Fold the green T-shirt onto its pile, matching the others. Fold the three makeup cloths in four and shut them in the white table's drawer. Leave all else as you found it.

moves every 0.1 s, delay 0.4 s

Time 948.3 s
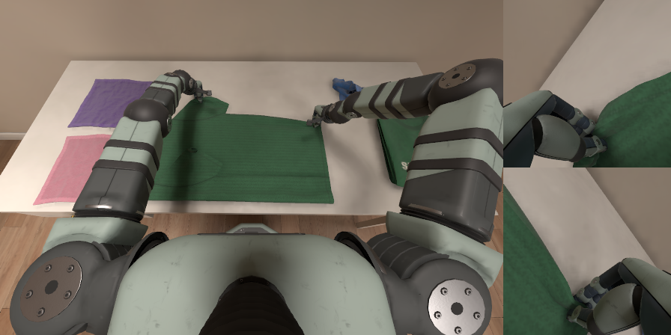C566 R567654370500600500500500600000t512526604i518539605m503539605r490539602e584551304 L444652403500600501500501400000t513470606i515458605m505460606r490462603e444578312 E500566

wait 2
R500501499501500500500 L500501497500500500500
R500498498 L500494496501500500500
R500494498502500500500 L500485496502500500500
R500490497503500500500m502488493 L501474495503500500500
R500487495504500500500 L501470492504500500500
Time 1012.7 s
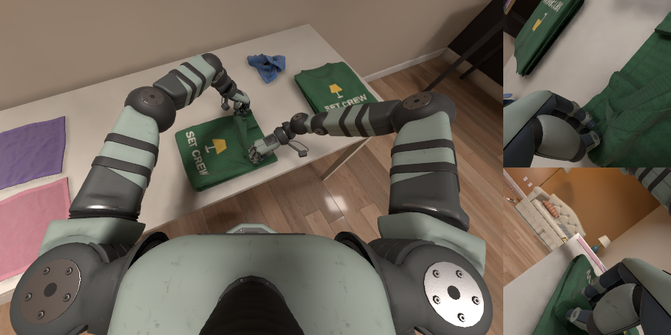C566 R503646320457588480420453463002t513525604i517540605m505539606r490538602e582569306 L488646376484598493411483458000t515462602i517449604m504451605r490453602e449571311 E500566

R501499499501500498500t500472500i501533498m501530498r500528498 Lt499535501i500477500
R500499499501500498500t500483499i500519497r502516497 L500499498501500499500t499521499i500487499m500486499r501489498
R500498500501500498500r502508498 L500498498501500499500i500496499r500493498
R500497500501500498500t500499500i500502500 L500498498501500499500t500502500r500495499
R500498499501500498500 L500499499501500498500
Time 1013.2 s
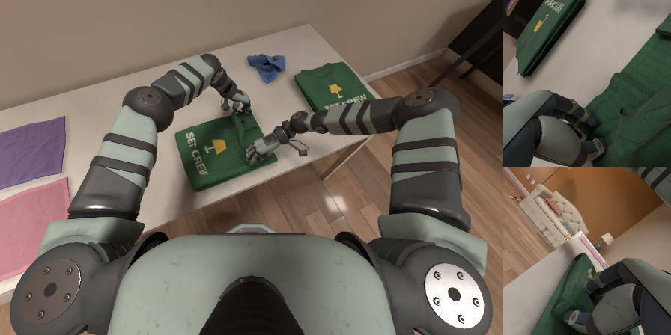C566 R504646320460590482418456462042t513512605i517565607m502568607r488566605e582566306 L489646377486599493410484458041t513485605i517430606m503433606r489432604e448571311 E500566

R501499499501500498500r500501500 L500499499
R501498499501500498500
R500498499501500498500 L501498498500500499500
R500499499
hold
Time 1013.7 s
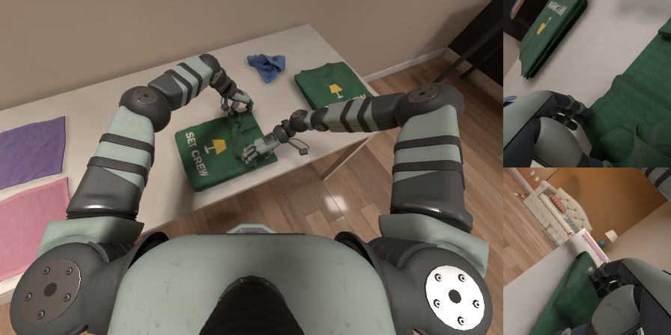C566 R504645321464592483417460462064t513501604i517578605m503578605r490577602e581563306 L489645377488599495410487458064t513499604i517423605m503422605r490422602e446571311 E500566

hold
hold
hold
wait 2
R504499501501500498500 L501499499501500499500
R508499503502500496500e502497499 L504498499502500498500
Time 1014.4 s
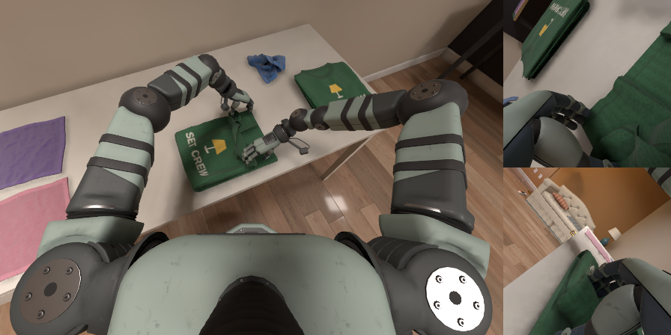C566 R505645321466593484416462461064t513501604i517578605m503578605r490578602e581562306 L490645377489599495410488458064t513499604i517423605m503422605r490422602e446571311 E500566

R513499506503500494500 L506497500502500497500
R517498508504500492500 L507495501502500496500
R519498508504500491500 L508493501502500495500
R519497507504501491500 L506492500502500496500
R518494506504504491500 L505491499502501496500
R517490505504506491500 L505488499502501496500
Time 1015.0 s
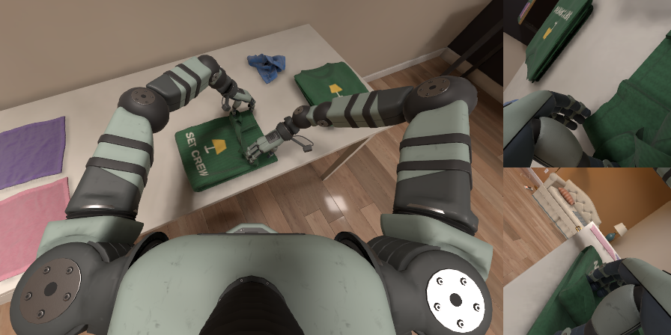C566 R510645324474596488413471460064t513501604i517578605m503578605r490578602e582558305 L492644378493600497410493458064t513499604i517423605m503422605r490422602e445571311 E500566

R515487504503507492500 L504486498501501497500
R513484504502506492500 L502485497501501497500
R512482504502506493500 L502486497501502497500
R511482504502505494500 L501486497501501497500
R509486503502504495500 L501488497501501498500
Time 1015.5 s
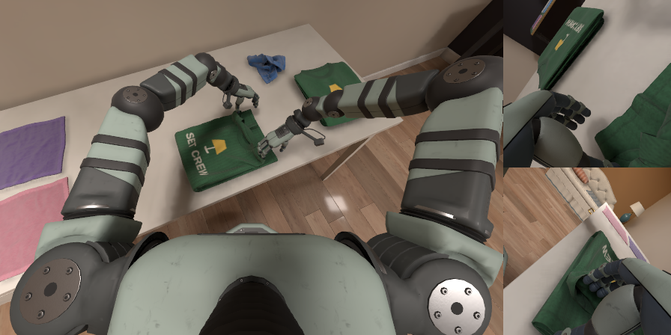C566 R522640328491599497406490467064t513501604i517578605m503578605r490578602e584548302 L496638379501600501409501459064t513499604i517423605m503422605r490422602e442570311 E500566

R506489501501503497500 L501491497
R503494500501502498500
R501498499 L500498499500500499500
hold
hold
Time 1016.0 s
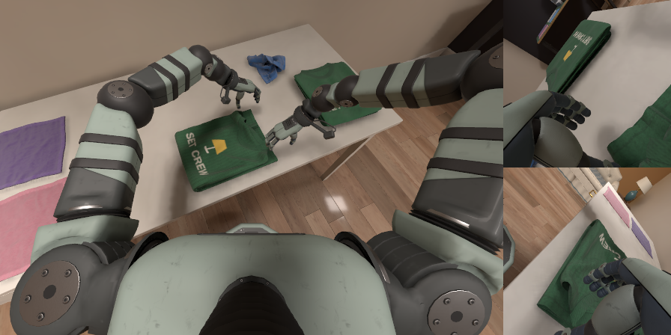C566 R527633330499600500403499474064t513501604i517578605m503578605r490578602e585539298 L497633378504600502408505461064t513499604i517423605m503422605r490422602e439567311 E500566

L499499498
hold
B499504498
B497516493
B496529487
B495534485
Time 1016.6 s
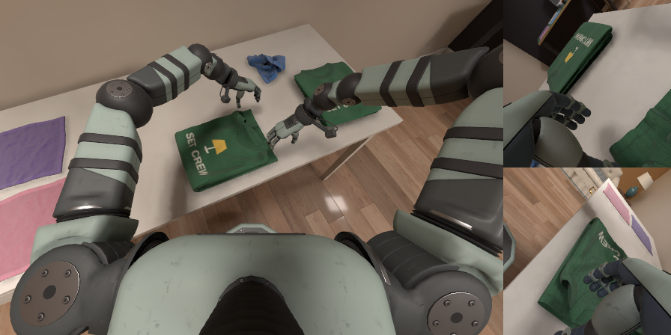C566 R527632330500600500403500475064t513501604i517578605m503578605r490578602e585538297 L497632378505600502408506461064t513499604i517423605m503422605r490422602e439567311 E500566

B496528488
B498513495
L506500499500500501500
hold
hold
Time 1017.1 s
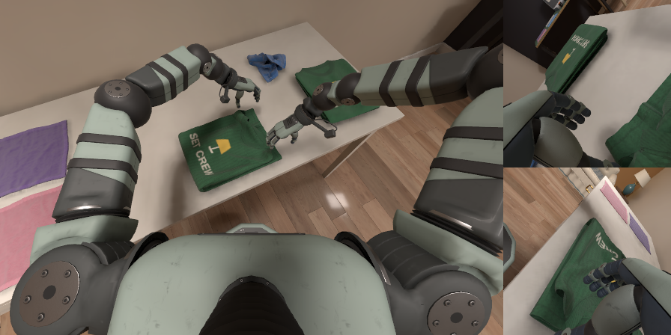C566 R527632330500600500403500475064t513501604i517578605m503578605r490578602e584538297 L497632378505600502408506461064t513499604i517423605m503422605r490422602e438567311 E500566

hold
hold
hold
hold
L502500498
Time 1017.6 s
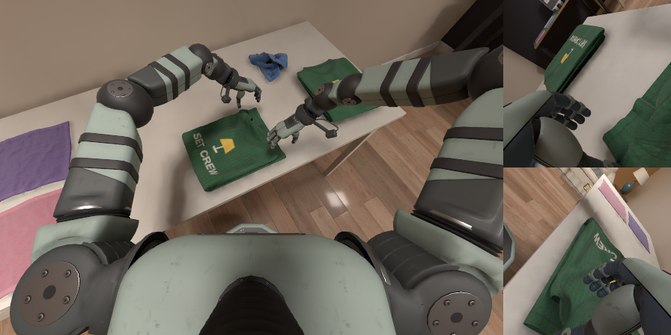C566 R526633330499600500403499475064t513501604i517578605m503578605r490578602e584538297 L496632378504600502408505461064t513499604i517423605m503422605r490422602e437566311 E500566

hold
Rt500498500i500502500m500502500r500502500 L499499498t499501500i500499500m500499500r500499500
R498499499500504500500t500495500i500505500m500506500r500506500 Lt499505500i500495500m500495500r500495500
R498499499500508500500t500493500i500507500m500508500r500508500 Lt500508500i500495501m500492500r500492500
R499499499500513500500 L499499499500499501500i500495501
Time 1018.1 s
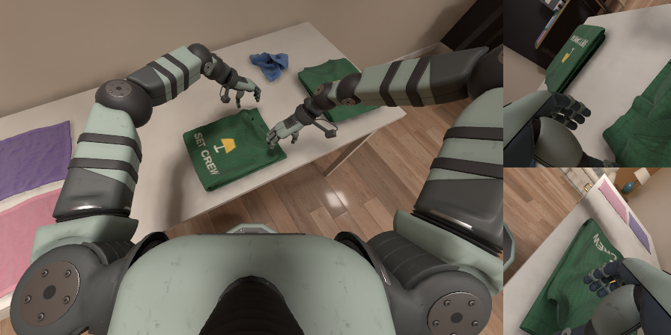C566 R527632330500600500403500475064t513501604i517578605m503578605r490578602e585538297 L497632378505600502408505461064t513499604i517423605m503422605r490422602e438567311 E500566

R499499500500516500500i500503500 Li500496500
R499499500500518500500 L500499499499499501500t500501500
R499499500500518500500 L499500499499499501500
R498500499500518500500 L499500499
R498500499500518500500 L499500499500500501500
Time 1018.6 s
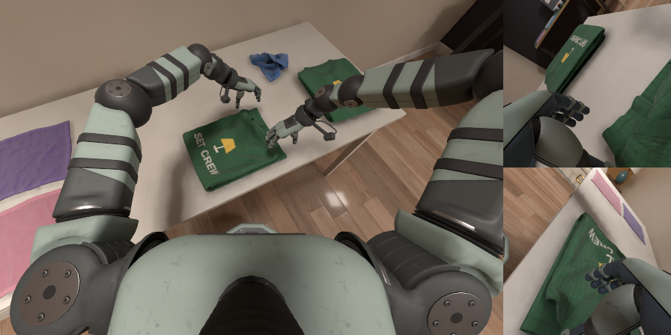C566 R527632331500600500401500489079t513493604i517585605m503585605r490586602e589538296 L497632378504600502408505460079t513507604i517416606m503415605r490415602e439566311 E500566

R498499500500518500500 L499500499500499502500
R499499500500518500500 L499500499
R499499499500518500500 L499500498500499501500
R498500499500518500500 L499501498499499501500
R498500499500517500500
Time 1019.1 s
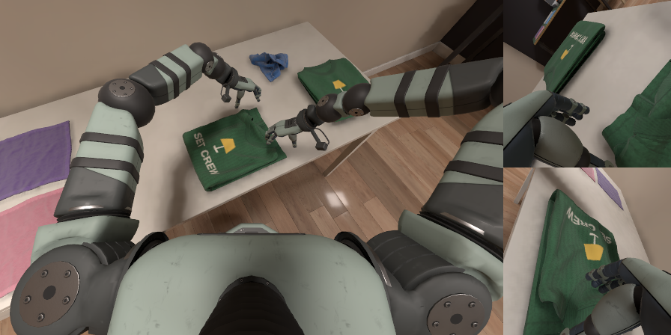C566 R526633331500600500403500523080t513493604i517586605m503586605r490586602e592538293 L497632379502600501409502460079t513507604i517417606m503414605r490414602e441566311 E500566

R498500499500517500500e499502502 L500500499499499501500
R498499500500518500500 L500500499
R499500499500518500500 L500501498500500501500
R498500499500517500500 L499501498500499501500
R498500499500518500500 L499500498500499501500
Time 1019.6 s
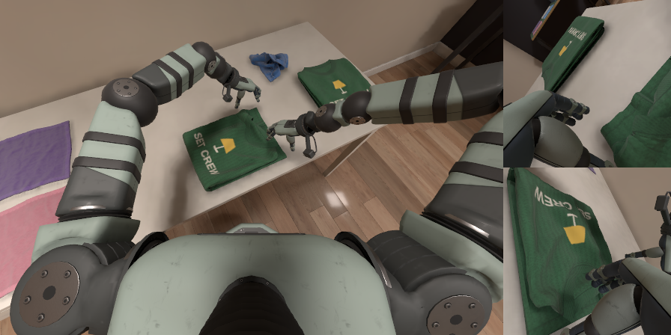C566 R525633331500600500418500557080t513493604i517586605m503586605r490586602e593538292 L497633379500600499409500458079t513507604i517417606m503414605r490414602e442566311 E500566

R498500499500518499500 L499500498500499501500
R499500499500518500500 L499501499
R499500499500518500500 L499501499499500501500
R499500499499518500500 L500501498
R498500499499518500500 L500500498500500501500
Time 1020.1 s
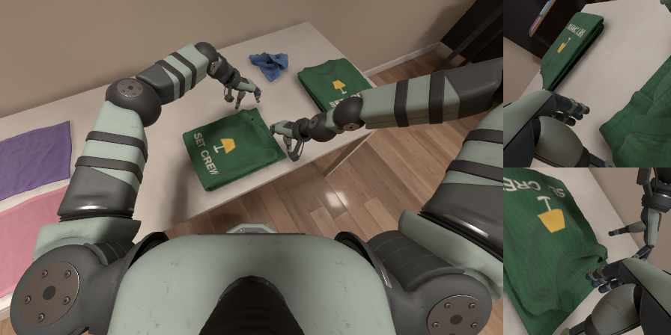C566 R525633332500600500440500580080t513493604i517586605m503586605r490586602e588536295 L497634379498600499410498456079t513507604i517417606m503414605r490414602e443566311 E500566

R498501499499518500500 L499501498500499501500
R498501499499518500500 L500501498
R499501499499518500500
R499502499499518500500e476501507 L501501498500500501500
R499502499498518500500 L501502498
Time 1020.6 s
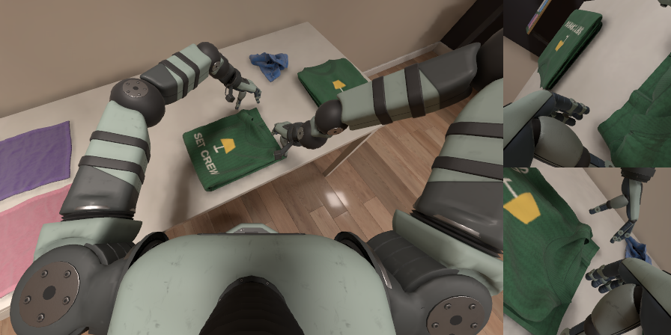C566 R524633332499600499470501595080t513493604i517586605m503586605r490586602e575532299 L497635379496600498410496456079t513507604i517417606m503414605r490414602e445566311 E500566

R500503499498518501500 L502502498
R500503499499519501500 L501501498
R499504498499519500500 L501501498500499501500
R498503499499518500500 L501502497
R499503499499518500500 L501502497
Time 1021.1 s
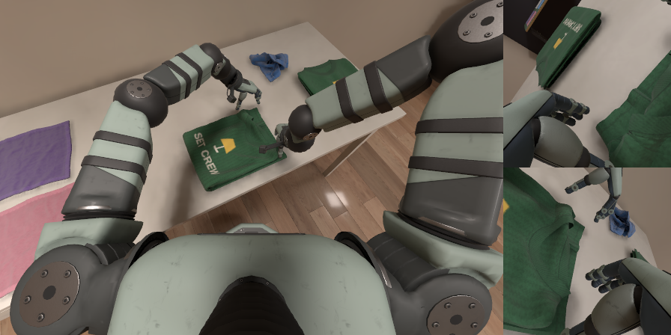C566 R524634332499600497503503600080t513493604i517586605m503586605r490586602e562531301 L497636379495600498411495456079t513507604i517417606m503414605r490414602e447567311 E500566

R500504499499518500500 L502502498499500500500
R500505498498518500500 L502502498
R500505499498518500500 L502503497500500501500
R499504499499517500500 L502503497
R499504498499517500500 L502502497500500501500
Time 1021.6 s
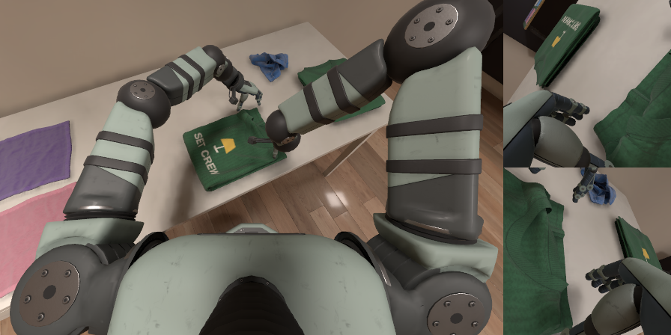C566 R524637332497600496537505593080t513493604i517586605m503586605r490586602e550533303 L498637379494600497411494455079t513507604i517417606m503414605r490414602e449568311 E500566

R500504499499518500500 L502502498
R500505499499518500500 L503502498
R500504499499514500500 L502502497
R500502499500509500500 L501501497500499501500
R500501499500505500500
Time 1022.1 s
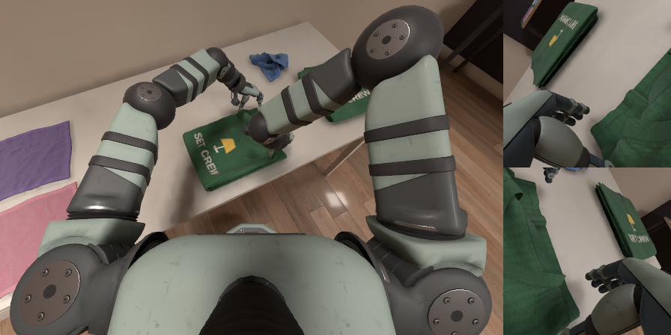C566 R524639332494600495566508575080t513493604i517586605m503586605r490586602e543537304 L499639378493600497411492455079t513507604i517417606m503414605r490414602e451568311 E500566

L500499498500500500500
hold
R500499499
L500500498
R500502500 L501502498
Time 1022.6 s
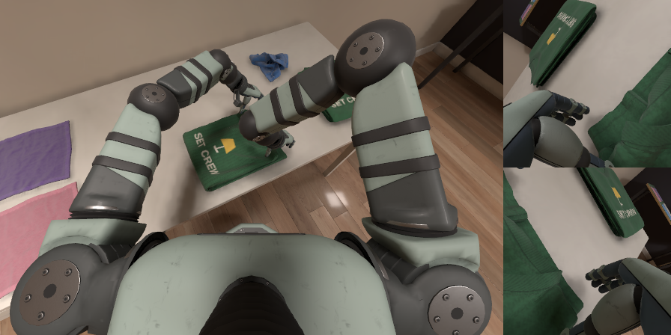C566 R524641331493600495580509560080t513493604i517586605m503586605r490586602e541540305 L500640378492600496412491454079t513507604i517417606m503414605r490414602e452569311 E500566

R501506501 L502505499
R502510502 L503509500
R502513501 L504513499
R501514500 L502515498
R500514500 L500514498
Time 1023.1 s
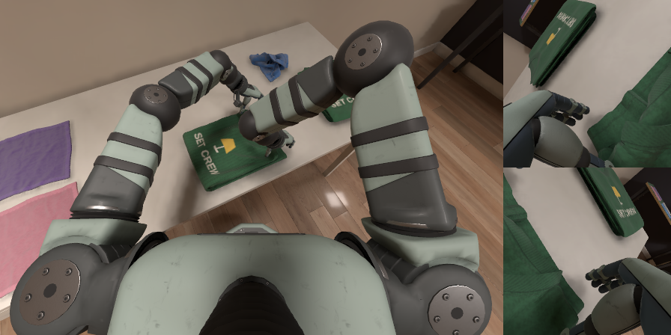C566 R524642332493600495579508560080t513493604i517586605m503586605r490586602e540541306 L501641379492600496411492454079t513507604i517417606m503414605r490414602e453570311 E500566

R500515499 L499514497
R500514498 L500513498
R500511499 L500512497
R501508499 L500508497
R500505498
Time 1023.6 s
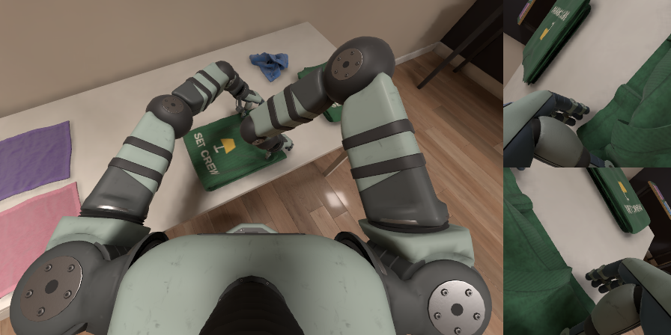C566 R524650333494600495579508560080t513493604i517586605m503586605r490586602e539547307 L501649379492600496411491454079t513507604i517417606m503414605r490414602e458576310 E500566

R500505499
R500505500499500501500 Lt500499500
Li501497499m500500501
hold
hold
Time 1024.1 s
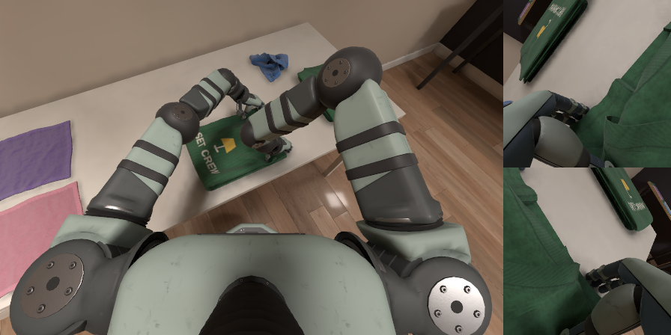C566 R524653334494600496579507560080t513492604i517586605m504585604r490586602e538550309 L502652380493600497411492454080t513508604i517417606m503414605r490414602e460579310 E500566

Rt501502501m500502502 Lt500498501
Li500498499
Lm501499501
Rm500503501
Rt501502501
hold
Rm501503501 Lt500498500
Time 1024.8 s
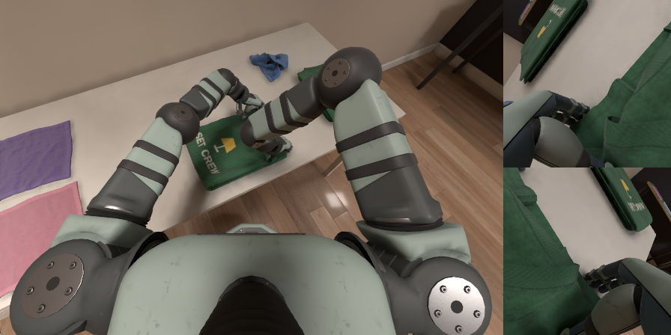C566 R524653334495600496580507560080t512492604i517586605m503584605r490586602e538550309 L502652380493600497411493454079t513508604i518417606m503415605r490414602e460579311 E500566

Rm501504501
hold
Lm500500501
Rt501502501
Rm501504500
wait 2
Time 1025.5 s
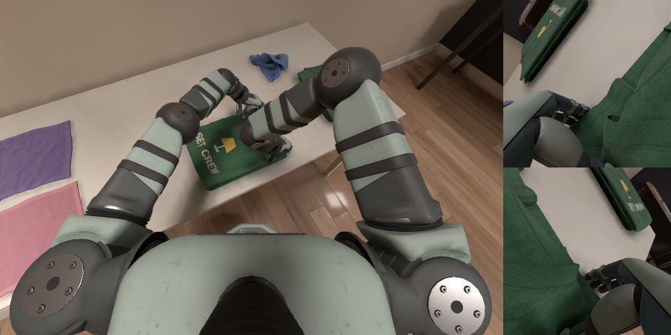C566 R524653334495600496580507560080t512493604i517586605m503585606r490586602e538550309 L502652380493600497411493454079t513507604i518418606m503414605r490414602e460579311 E500566

Lt500497500
R500505499m501505500
Lt500496500
hold
hold
Rt502502501
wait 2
Rm500504500 Lm500499501
hold
Rt501501500
L500505497
Rt501502500m500500501r500499500 Lt499494502m500501500r500501500
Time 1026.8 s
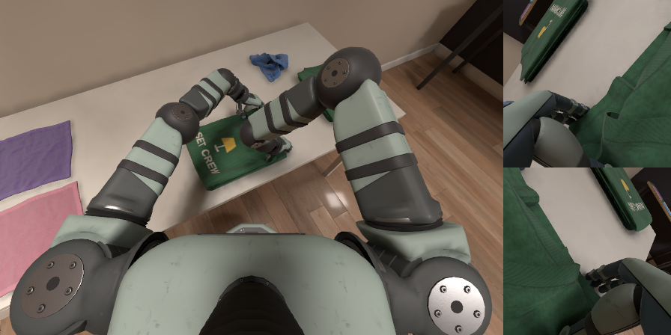C566 R524653334494600495580507560079t513494605i517586605m503586605r490586602e538550309 L502652380493600497411493454076t513504604i518417606m503414605r490414602e460579311 E500566

R500505499t500505500i500497500m500495500r500496500 L499505497t500491501i500500499m500504500r500504500
Rt500506500 L498505496t500492501i500500499
R498505498t500507501i500497500m500494501r500496500 Lt500495500i500500499m500505500r500505500
R497504497t500508501i500496500m500493501r500496500 L497505496t500495500i500498499r500505500
R497504496t500507501i500496500r500496500 L496505495t500494500m500506500
R497504497i500496500m500493501r500496500 L496504495i500493498m500506501r500505500
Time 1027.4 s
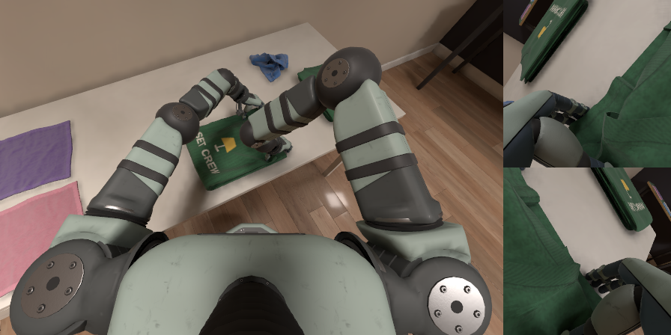C566 R524653334494600496580507560078t512494604i517584606m503585605r490584602e537550309 L502652380493600497411493454073t513502605i518419607m504414605r490417602e459579311 E500566

R496504497t500507501i500496500m500493501r500496500 L496504496t500493500m500507501r500505500
Ri500496500r500496500 L497504496t500493500r500505500
R497504497t501506500i500496500r500496500 L497505496r500505500
R497505497i500496500m501494501r500496500 L496505496t500493500m500506500r500505500
R497505497i500496500r500495500 Lr500505500
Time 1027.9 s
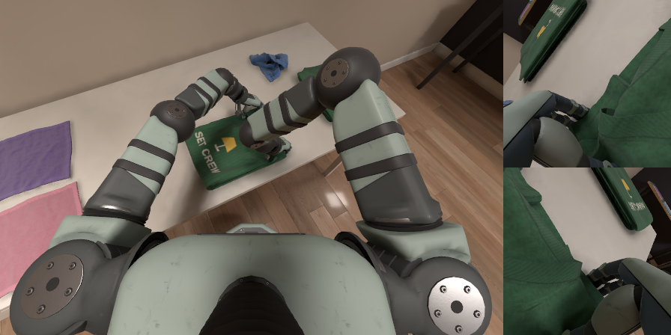C566 R523653333494600495580507560070t512498604i517579605m503583604r490578602e537550308 L501652380493600497411492454068t513498604i517418606m503418605r490423602e457578311 E500566

R496504497t501506501i500495500 L496504496r500505500
R496504497t501507501i500495500r500495500 L497504496t500494501m500506501r500505500
R497504497i500495500m500494501r500495500 L497504496t500494501r500505500
R497505497i500495500r500495500 L497504496m500505500r500505500
R497505497i500495500r500495500 L496505497t501496500m500505500r500505500
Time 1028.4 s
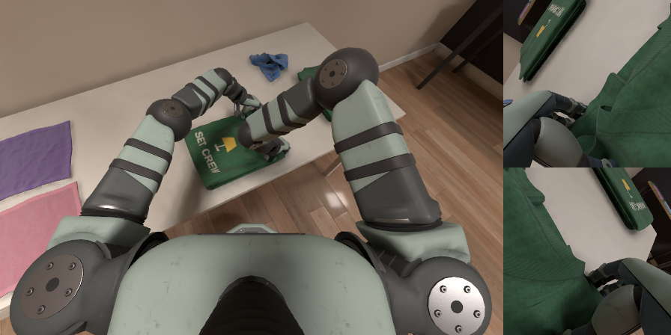C566 R522653333494600495580508560063t511501604i517573605m503582605r490572602e536550308 L500652379493600497411492454064t512494604i517414605m503422605r490431602e455577311 E500566

R496505497i500495500m500495500r500495500 L497505497m500505500r500505500
R496505497i500495500r500495500 L497505497t501497500m500505501r500505500
Rt502503500i500495500m500495500r500495500 L496505497t501496500m500505500r500505500
R497504497t502503500i500494500m500495501r500494500 L496505497m500505500r500505500
R496504497t502504500i500495500m500495501r500494500 L497505497t501496500m500505500r500505500
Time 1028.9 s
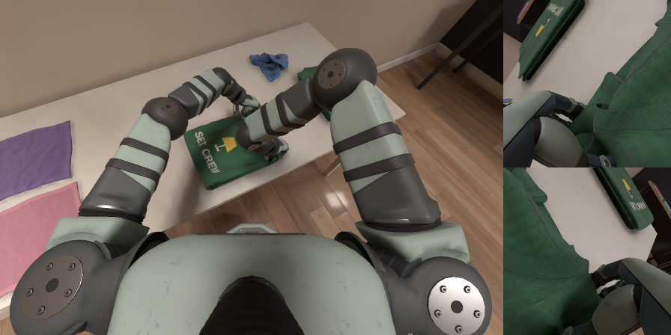C566 R521653332494600495579508560055t511505605i517566605m503580605r490565602e535550308 L499652378492600497411491454056t512490605i517414605m503428605r490438602e453577312 E500566

R496504497t502505500i500494500m500495500r500494500 L497505497m500505500r500505500
Rt502505500i500494500m500495500r500494500 L496505497t501497501m500505500r500506500
R497504497t502505500i500494500m500495500r500494500 L496505497t501497501m500505500r500506500
R497504497t503505500i500493499m500495500r500494500 L497505497t501497501m500505500r500506500
R497504497t503505500i500493499m500495500r500494499 L497505497t501497500m500505500r500506500
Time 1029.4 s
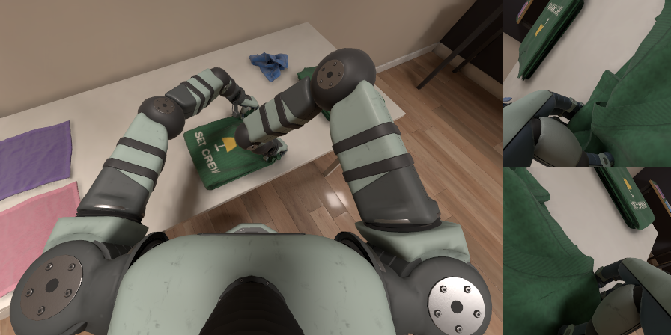C566 R520653332493600495579508560045t510509604i517559606m503575605r490557603e535550308 L498652378492600496411491454049t512487604i517414605m503435605r490445602e452576312 E500566

R497504498t503505500m500495500r500494499 L497505496t501496500m500505500r500506499
R497504498t502505500i500495500m500495500r500494500 L497506497t501496500m500505500r500506499
R497504498t503505501i500496500m500495500 L497506497t501496500m500506500r500506499
R497504498t503505501i500495500m500495500r500495500 L497506497t501496500m500506500r500505500
R498504498t503505501i500494500m500495500r500494499 L497506497t501496500m500506500r500505500
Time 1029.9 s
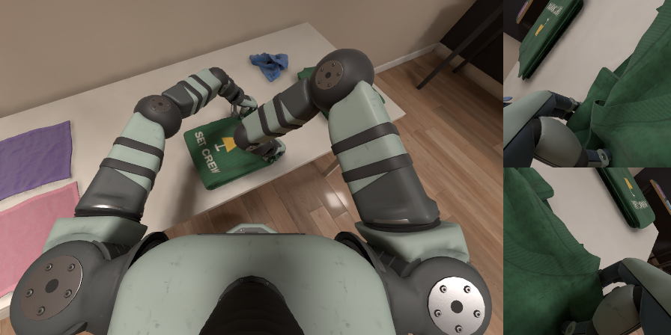C566 R519653331493600495579509560033t510514604i517550605m503567605r490548602e534550308 L497652377492600496411491454041t512482605i517414605m504442605r490453603e450576312 E500566

Rt503506500m500495500 Lt501496500m500506499
Rt503507500i500493498m500495500 Lt501496500m500507499
Rt503503500i500493498m500495500 L499506498t501498500m500506499
Rm500495500 Lt501501500m500506500
Rm500495500 Lm500506500
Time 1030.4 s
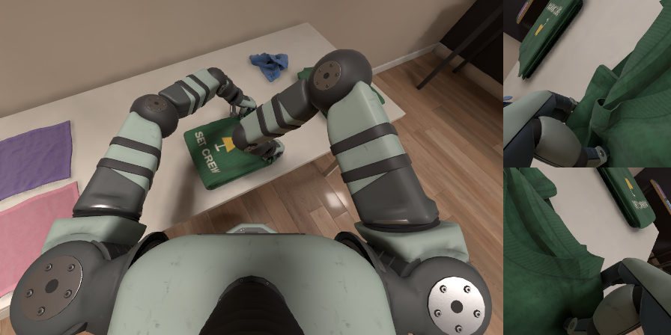C566 R518653331493600495579509560023t510517604i517546606m503560605r490541602e534550308 L496652377492600497411491454034t512479604i517414605m503450606r489460603e448575312 E500566

Rm500495500 Lm500507499
Rm500495500 Lt501499500m500504499r500497500
Rm500495500 Lt502486497i500506502m501505497r500479500
Rm500495500r500499500 Lt503474492i500514503m501508495
Rm500495500 Lt504466486i500519503m501511493
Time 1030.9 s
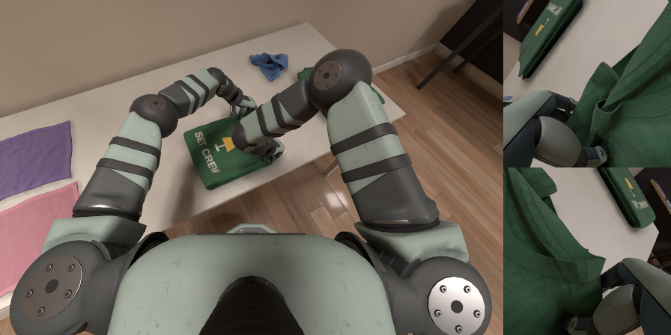C566 R518653331493600494579509560016t509517604i518540605m503552605r490539602e534550308 L496652377492600497411491454032t512480604i517414605m503455607r489461603e449575312 E500566

Rm500495500 Li500515501r501495499
Rm500495500 Li500510500m501513493
Ri500499500m500495500 Li500507499m502515492r500501500
Rt503507500 Li500505499r500501500
Rt504521496i499492497m500496498 Lt503469486i500514494m502518492r500504500
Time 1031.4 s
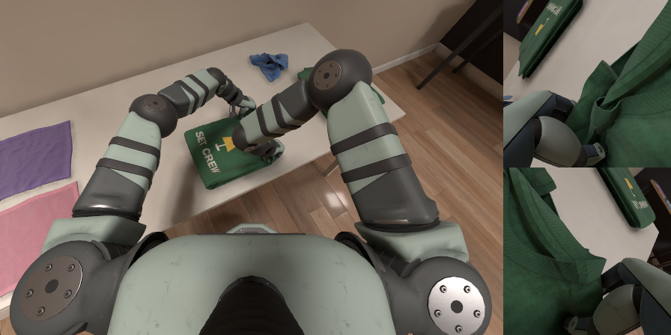C566 R519653331493600495579509560012t510518604i518540605m503545605r489539602e534550308 L496652377492600497411492454015t513469602i517428608m503455607r489441603e449576312 E500566

Rt506533489i498485492m501493495 Lt503469486r500507500
Rt507539484i497481489m501491494 Lt503469486r500510500
Lm503520490r500511500
Lt502472484
Rt507537484m500490494 Li500508498
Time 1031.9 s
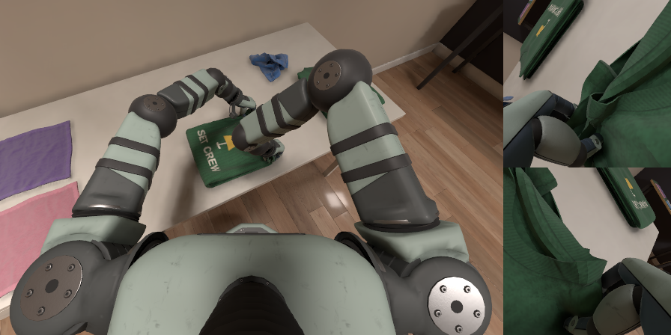C566 R518653331493600494579509560007t509519605i518539604m503540605r489539602e534550308 L496652377493600497411492454004t515463602i517439608m502453608r490443602e448576312 E500566

hold
Rm500489494
Rt507537484
hold
hold
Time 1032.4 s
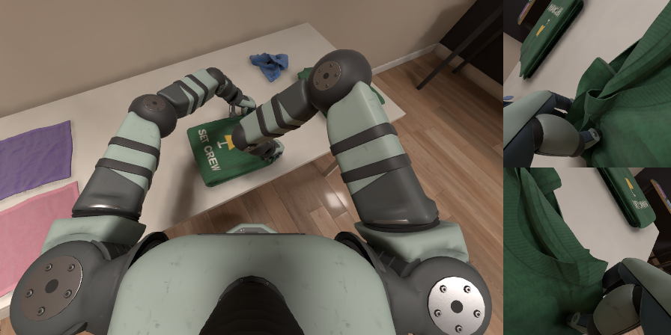C566 R518653331493600494579509560005t509522604i518538604m504541605r489540603e534550308 L496652377493600497411492454002t516459603i517439605m501452609r489455602e448576312 E500566

Rm501488494
hold
hold
Rt507538483
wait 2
R502504500 L501506498
R502502500 L501504498
R502501499 L501503498
R502500499 L501502498
R501499499 L501500498
R501498499 L501499498
R501497499 L501498498
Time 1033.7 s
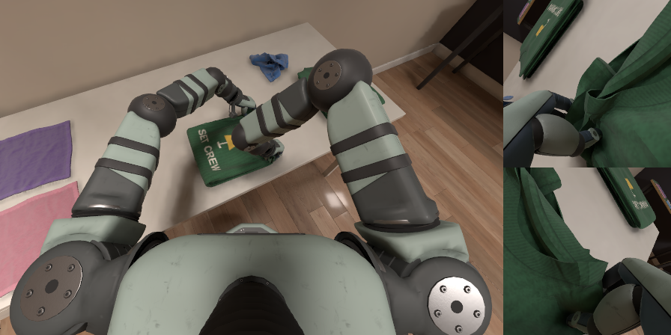C566 R518653330493600494579509560004t509522604i518539604m503540606r489541603e534550308 L496651377493600496411492454002t516459603i517439605m500451609r489455602e448575312 E500566

R501496499 L500497498
L500497498
hold
hold
hold
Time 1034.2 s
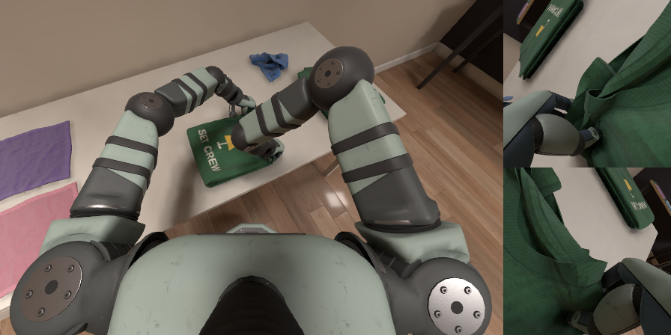C566 R518651330493600494579509560004t509523604i518539604m503540606r489541603e534548307 L496651376492600496411491455000t517458602i517438605m501452609r490456602e447574311 E500566

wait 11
R501500499 L501500499
R502500499
hold
hold
hold
hold
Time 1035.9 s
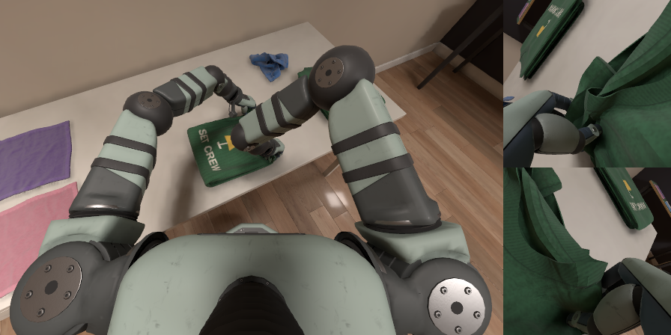C566 R518651330493600495579509560004t510523604i518539604m503540606r489541603e534548307 L496650376492600496411492455000t519456602i517437605m501455608r490456602e447574311 E500566

hold
R500497498 L500496499
R500493498 L499492499
R500488498 L499488498e499498500
R499485499 L499485497
R499484499 L498484497t498478486
R499483498 L498483497
R499484498 L499483497
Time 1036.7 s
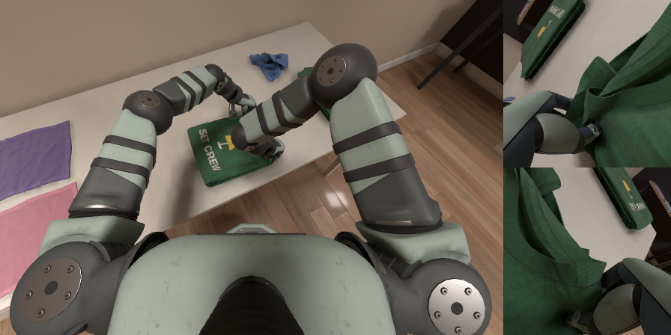C566 R518649329493600494579509560004t510523604i518539604m503540606r489541603e535546306 L496648376492600496411491454000t520455601i517437605m501456608r490456602e446572311 E500566

R500484498 L499483498
R499484498 L498483498t497480486
R499484498e499486493 L498485497m503514492
R499487498e497486492 L499487498
R500491498e496490494 L499490498
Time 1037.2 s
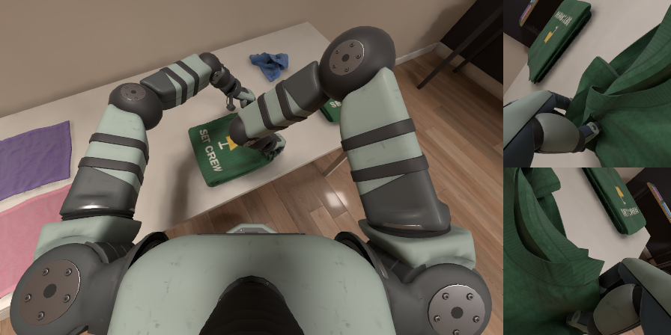C566 R518641329493600495579509560004t510523604i518539604m503540606r489541603e536539304 L495640375492600496411492454000t521454601i517437605m502458607r490456602e442567311 E500566

R501495499
hold
hold
hold
hold
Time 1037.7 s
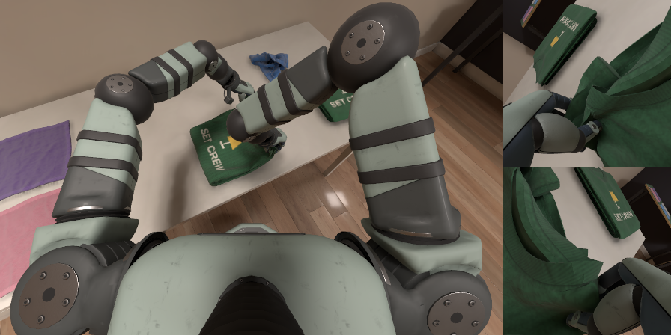C566 R517634329493600495579509560004t510523604i518539604m503540606r489541603e535533301 L494633375492600496411492454000t522453600i517437605m503458607r490456602e441563311 E500566

hold
hold
hold
hold
hold
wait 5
